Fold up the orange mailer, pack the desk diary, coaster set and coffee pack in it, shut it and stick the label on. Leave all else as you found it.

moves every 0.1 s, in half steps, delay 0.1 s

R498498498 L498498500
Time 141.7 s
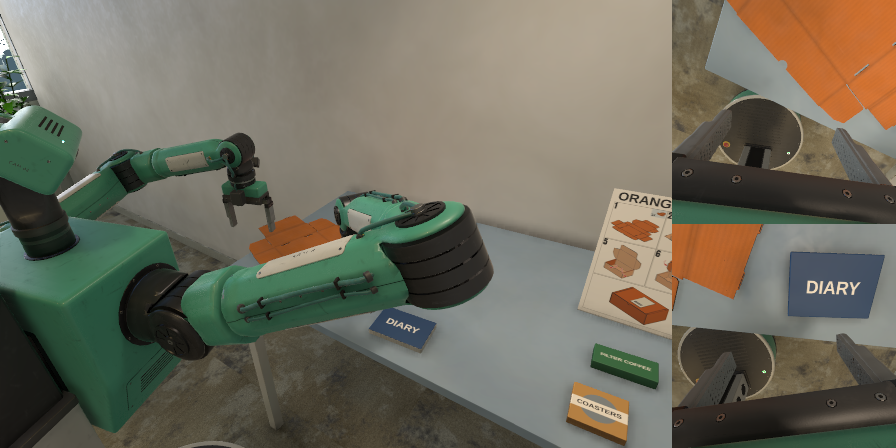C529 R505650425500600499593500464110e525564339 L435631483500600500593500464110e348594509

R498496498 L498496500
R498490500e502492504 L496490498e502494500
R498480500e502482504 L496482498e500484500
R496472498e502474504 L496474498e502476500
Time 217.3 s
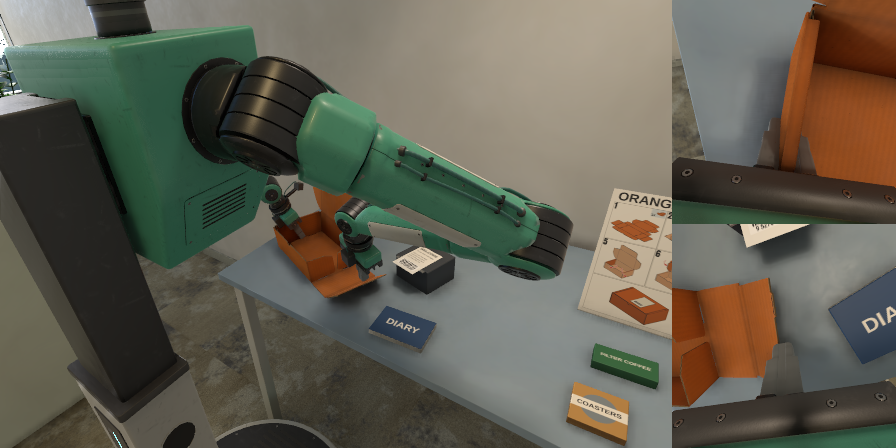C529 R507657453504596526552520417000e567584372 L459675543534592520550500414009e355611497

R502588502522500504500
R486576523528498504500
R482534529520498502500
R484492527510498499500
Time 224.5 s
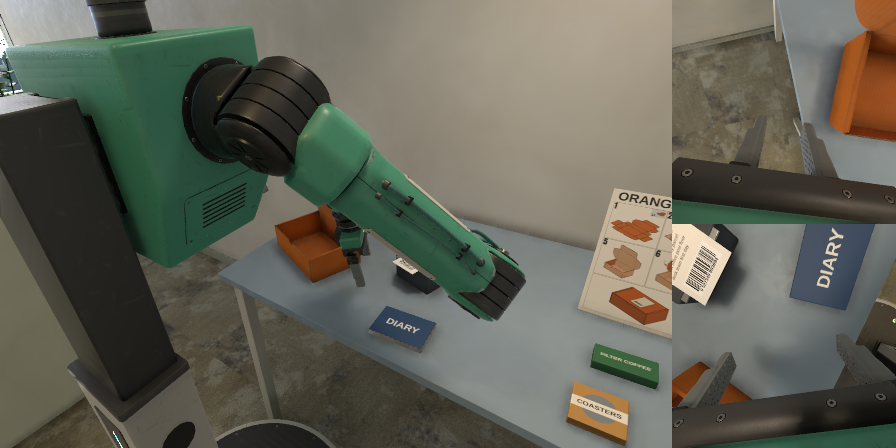C529 R509648448514599502477506403110e552602373 L430636559523597513549500413037e334586511

R568494411500546520500e528450380
R561494419500544518500e523442390
R538496451501528510500
hold
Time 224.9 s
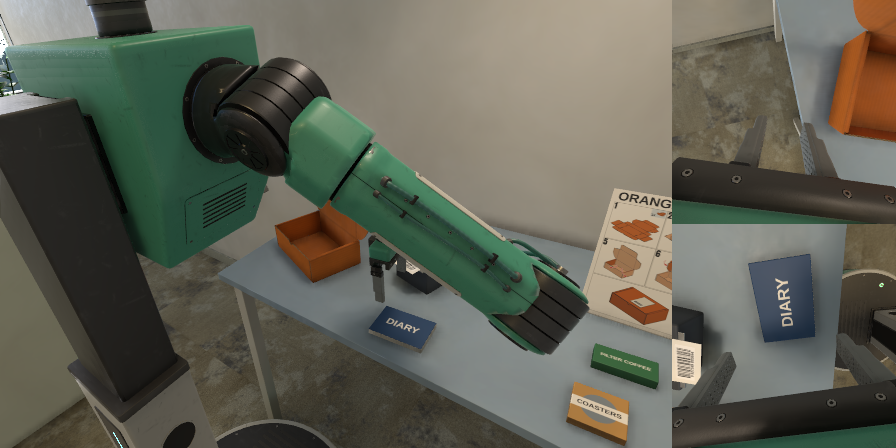C529 R524647430501600500446501416110e558591346 L430636559523597513549500413037e334586511

R498500500
hold
hold
hold
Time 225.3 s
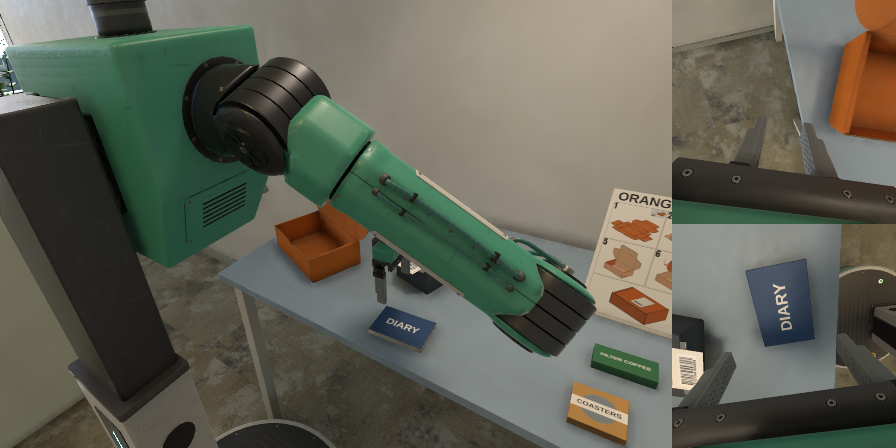C529 R524647430500600500445500416110e559589344 L430636559522597513549500413037e334586511

R500500496 L498498496
R498500496 L499496494
R498498496
hold
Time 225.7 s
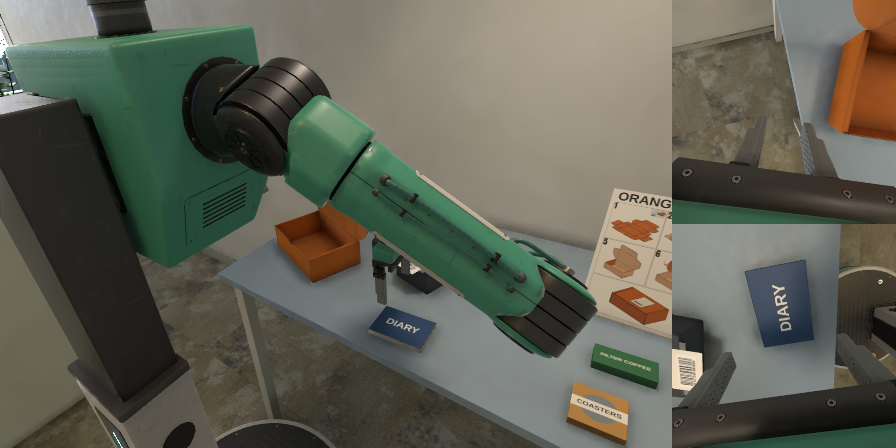C529 R524647429500600500445500416110e559589343 L430636559522597513549500413037e334586511

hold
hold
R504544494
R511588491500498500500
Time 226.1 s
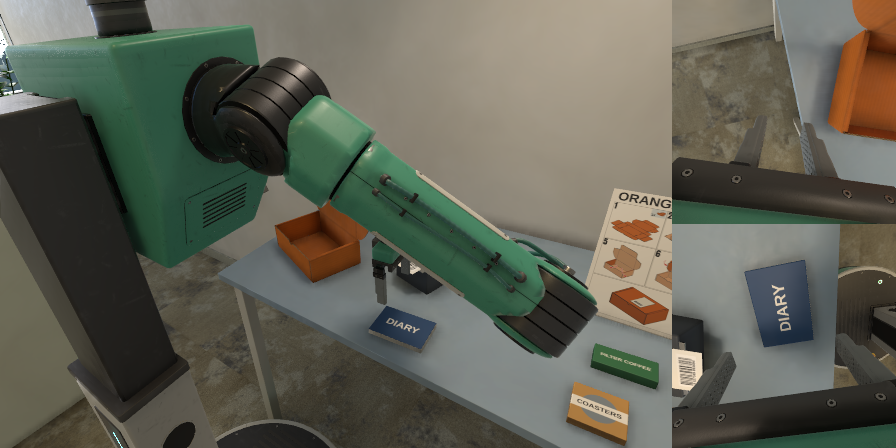C529 R524647429500600500445500416110e559589343 L430636559522597513549500413037e333586511

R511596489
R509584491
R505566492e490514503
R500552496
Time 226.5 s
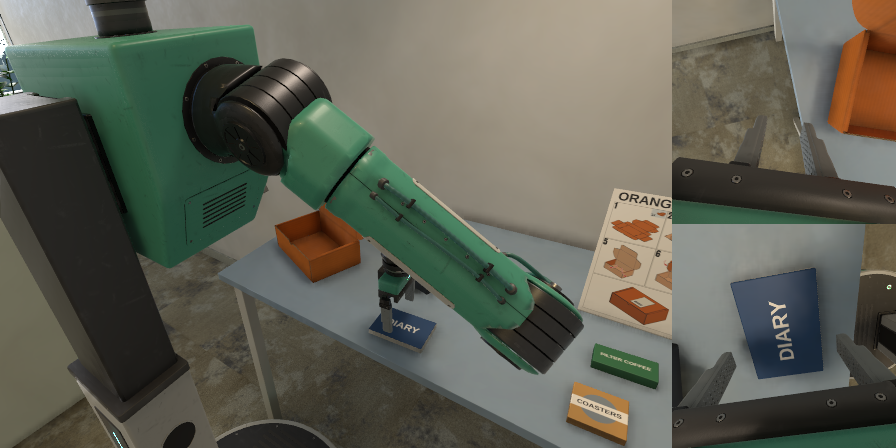C529 R526668427500600500446500416110e555594341 L430636558522597513549500413037e333586511

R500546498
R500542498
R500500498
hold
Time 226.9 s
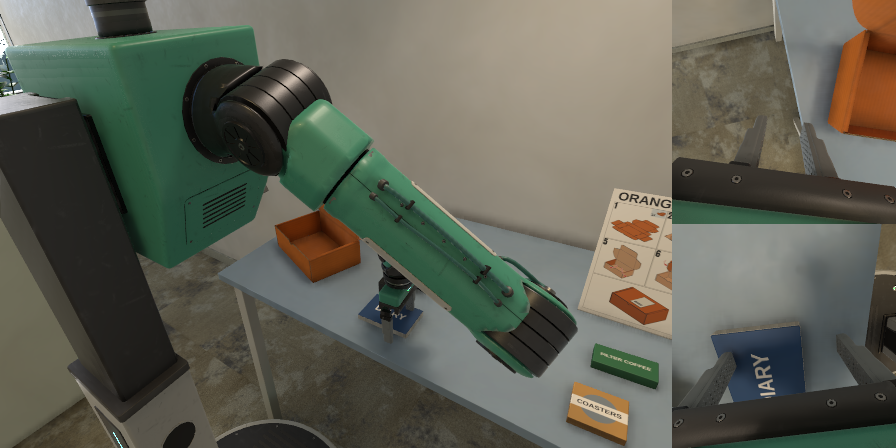C529 R526674427501600501446501416110e553595341 L430636559522597513549500413037e333586511

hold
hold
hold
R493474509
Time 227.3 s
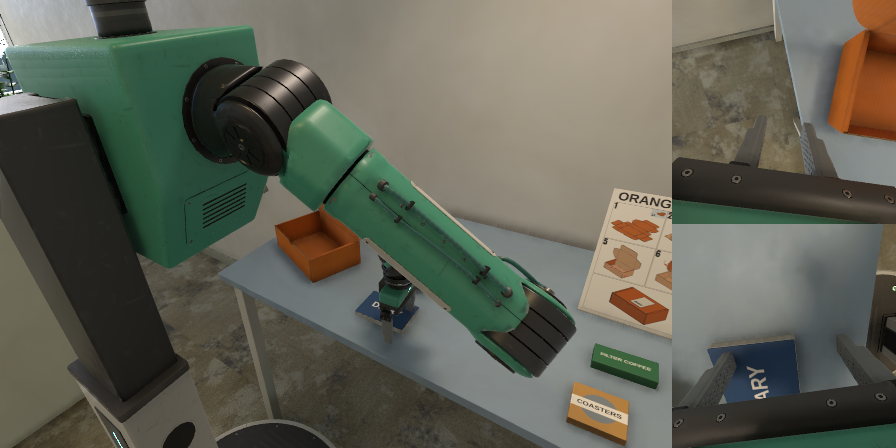C529 R526675427500600500446501416110e553596342 L430636559522597513549500413037e333586511

R484452523500502500500
R474458542500504500500
R465478557500506500500
R462488565500506500500
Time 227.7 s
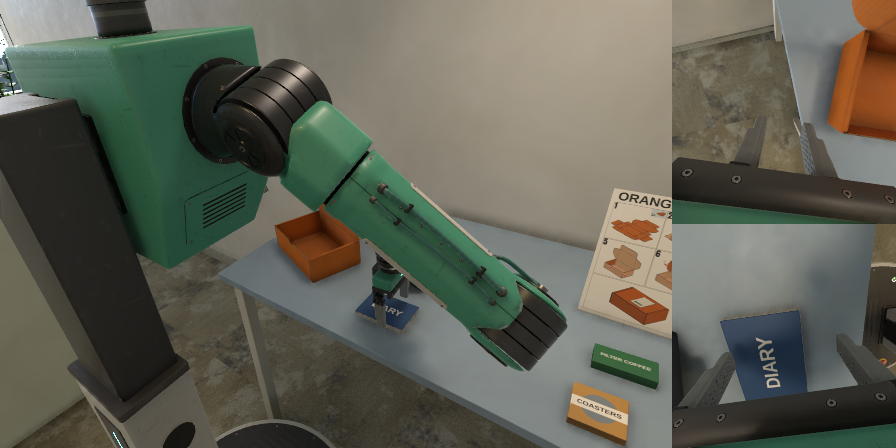C529 R522667434500600500444500417110e553597346 L430636558522597513549500413037e333586511

R465490559498504500500e482532567
R477492536
hold
hold
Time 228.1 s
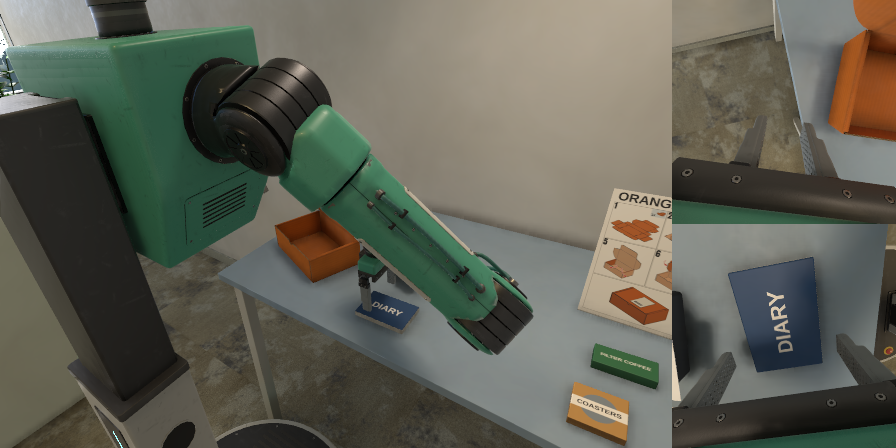C529 R516666445500600499442500418110e549604359 L430636559522597513549500413037e333586511

hold
R509518493502502500500
R517536491500504500500
R513538493
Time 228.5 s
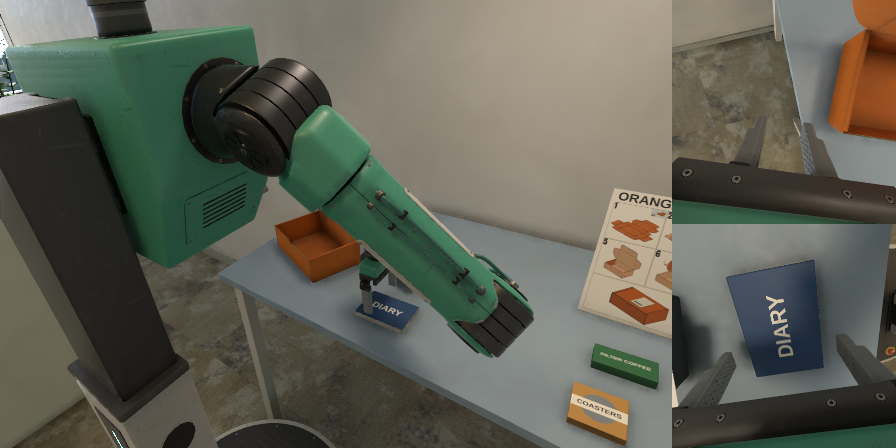C529 R517667444500600500442500419110e549604358 L430636558522597513549500413037e333586511

R504534496
R500534496
R498530498502500500500
R500518498
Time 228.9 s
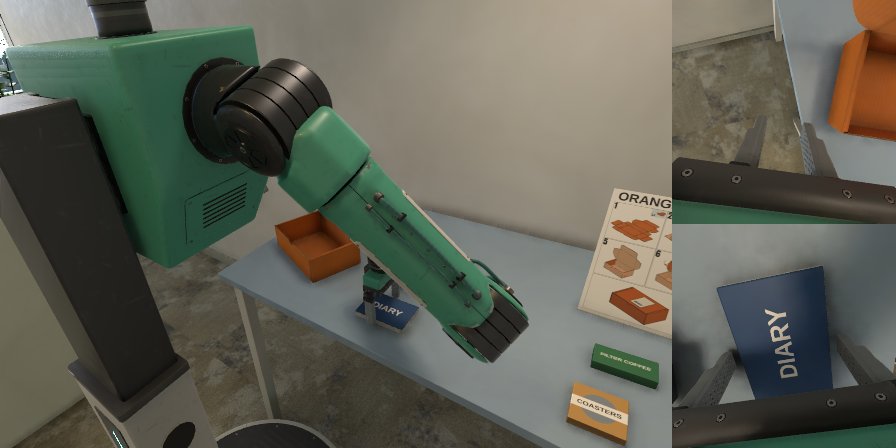C529 R519676444500600499441500419110e547606357 L430636559522597513549500413037e333586511

hold
hold
R500498498500500500492
hold
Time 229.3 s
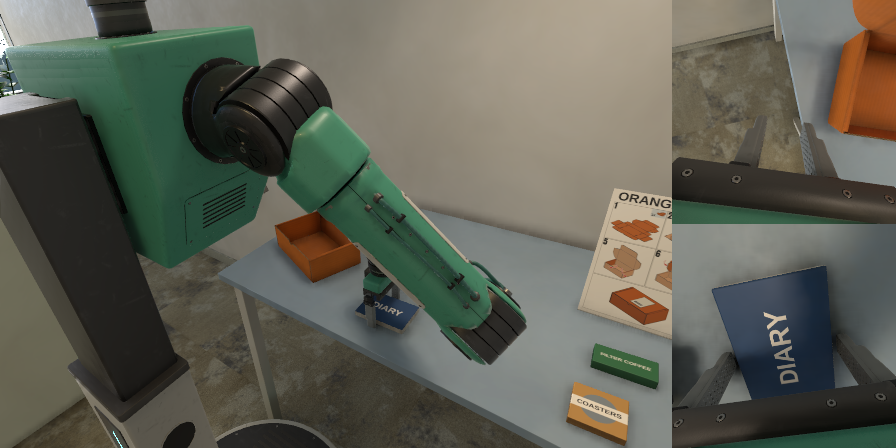C529 R519678444500600500441500419109e546606357 L430636559522597513549500413037e333586511

R500498498500500500492
hold
R500500498500500500492
hold
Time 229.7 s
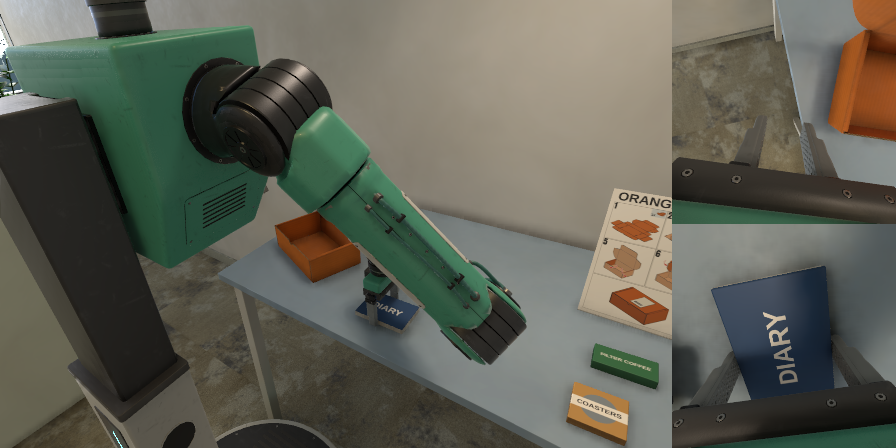C529 R519678444500600500441500419095e546606357 L430636559522597513549500413037e333586511

hold
hold
R494456501500498500500e515488507
R485416507500490500500
